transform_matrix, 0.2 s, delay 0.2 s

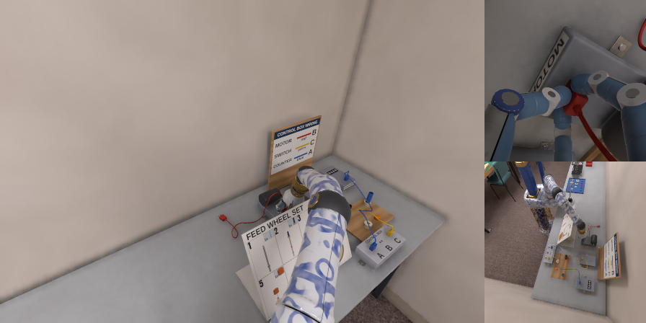R 519 -466 839, 24 4 -97, 97 0 24, 9, tips 0 -2 141, 16 6 145, -17 7 144. Base. Head -33 35. Camera 14 102 1622, 69 -45 -57, -55 -83 0
matrix: -0.012 0.971 0.239 0.519 0.999 0.001 0.044 -0.466 0.043 0.239 -0.970 0.839; gripper: 0.009; thumb: 0.000 -0.002 0.141; index: 0.016 0.006 0.145; middle: -0.017 0.007 0.144
base: 0.000 0.000 0.000
head: -0.584 0.604

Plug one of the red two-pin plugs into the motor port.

matrix: -0.012 0.972 0.235 0.519 0.999 0.002 0.044 -0.467 0.043 0.236 -0.971 0.843; gripper: 0.007; thumb: 0.000 0.008 0.135; index: -0.014 -0.004 0.126; middle: 0.011 -0.004 0.126
